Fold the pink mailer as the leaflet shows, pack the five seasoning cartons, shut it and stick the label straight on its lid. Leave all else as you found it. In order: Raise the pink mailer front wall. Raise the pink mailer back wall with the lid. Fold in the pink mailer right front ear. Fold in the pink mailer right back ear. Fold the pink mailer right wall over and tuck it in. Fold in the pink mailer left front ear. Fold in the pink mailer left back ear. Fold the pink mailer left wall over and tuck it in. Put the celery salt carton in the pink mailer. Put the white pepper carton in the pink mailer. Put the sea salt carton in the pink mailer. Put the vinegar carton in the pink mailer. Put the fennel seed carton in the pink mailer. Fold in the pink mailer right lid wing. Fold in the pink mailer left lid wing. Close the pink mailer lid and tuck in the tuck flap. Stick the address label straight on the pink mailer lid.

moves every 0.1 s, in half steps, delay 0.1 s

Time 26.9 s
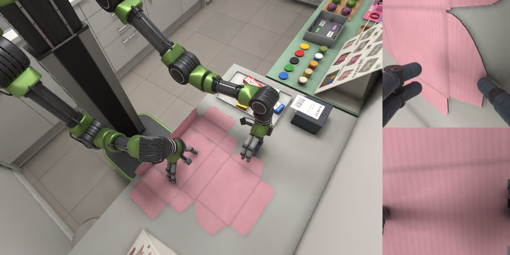C561 R471712324515598485436498423126t500424645i512574647m488575646e379690353 L537704329468571437557567547061t500544647i512465647m488466647e476661408

L494484490502500498500t500490499
L490484486508498492500t500490499
L488488480516496486500t500489499
L484490476522494482500t500488499
L482490474524494480500t500487499
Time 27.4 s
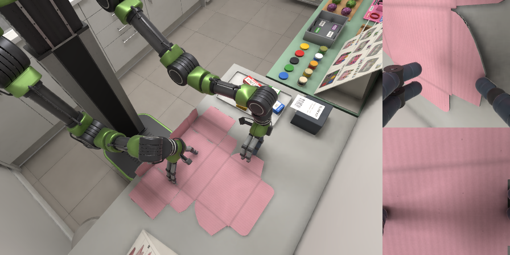C561 R471712324515598485436498423126t500425645i512574647m488575646e379690353 L536701328474577442560560553058t500541646i512465647m488466647e475661406

Rt500515506 L480490472526494478500
Rm500459506 L484492476530492476500t500499500
R496536500502498500500 L486492478530492476500t500505500
L488494480528492478500
Rt500516505 L492496486520494484500t500504500
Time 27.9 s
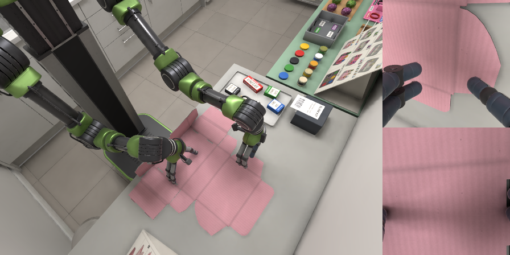C561 R470711324515598484436497423126t500424646i512574647m488574647e379690353 L533699324490590458565538566050t500533645i512465647m488466647e470659398

L494500492512496490500
hold
L500502498
Rt500516505
Rm500460507
Rt500517505
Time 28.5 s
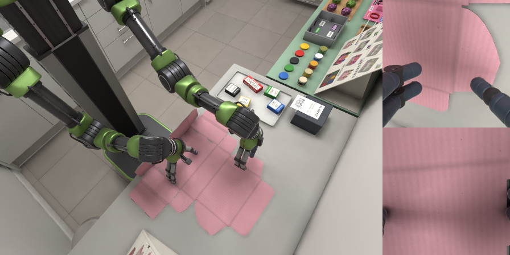C561 R470711324515598484436498423126t500424645i512574647m488574646e379690353 L532699322497593465565529570053t500536645i512465647m488466647e467657394

hold
hold
hold
L500502502
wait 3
Rm500459507 L508502510492502506500
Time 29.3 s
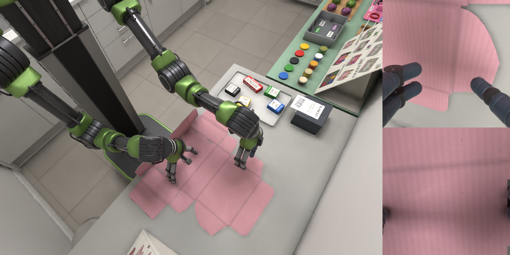C561 R471711324515598485436498423126t500425645i512574647m488574646e379690353 L532699323497593465565529570053t500536645i512465647m488466647e467658394

Rt500517506 L518500522482506514500
L532500538472508524500
L538502548464510530500
L540508550460510532500
L536518546460510532500
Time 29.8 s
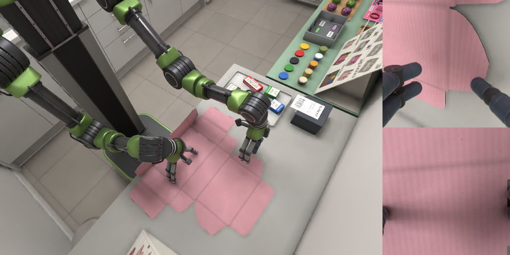C561 R471711324515598485436498423126t500425645i512574647m488574646e379690353 L536699329482585450563549560053t500536645i512465647m488466647e472660401

L526528532468508526500
L516530520478506518500
Rm500458507 L508522508
hold
hold
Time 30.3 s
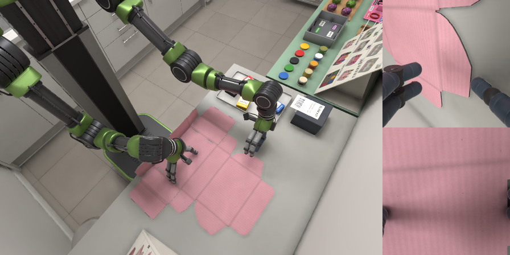C561 R471711324515598485436498423126t500425645i512574647m488574646e379690353 L540703334468570437557568546053t500536645i512465647m488466647e478661410

L500502498
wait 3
L496518490
L494532482500502500500
L490532478
L490518480
